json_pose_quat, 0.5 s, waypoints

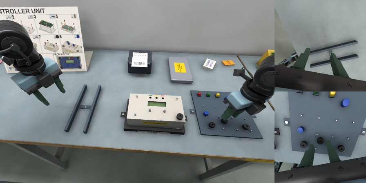R 470 -313 859, 0 1 -100, 35 -94 -1, 32. L 471 319 917, -1 0 -100, 88 -48 -1, 55. Base. Head 4 50. Camera 197 5 1289, 64 5 -77, 7 -100 0
{"right": {"position": [0.470, -0.313, 0.859], "rotation": [0.003, -0.985, -0.175, 0.000], "gripper": 0.032}, "left": {"position": [0.471, 0.319, 0.917], "rotation": [0.004, -0.861, -0.508, 0.004], "gripper": 0.055}, "base": [0.000, 0.000, 0.000], "head": [0.071, 0.871]}

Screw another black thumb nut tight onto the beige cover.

{"right": {"position": [0.470, -0.314, 0.823]}, "left": {"position": [0.470, 0.319, 0.917], "rotation": [0.004, -0.862, -0.507, 0.003]}}
